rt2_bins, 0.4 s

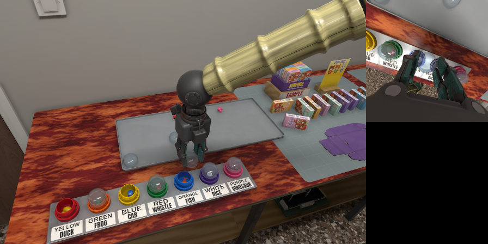R 663 -57 109, 0 -1 -100, 3 -100 1, 41. Camera 238 147 647, 70 -29 -66, -35 -94 3

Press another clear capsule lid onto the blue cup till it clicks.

0 110 146 108 128 128 128 173
